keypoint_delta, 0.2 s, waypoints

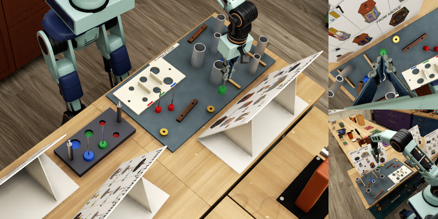R 338 1390 1166, 0 100 0, -85 0 -52, 2. Base. Camera 1539, 7 81 58, 100 -9 0

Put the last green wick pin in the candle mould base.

R500497500496499497504499502 B500500500
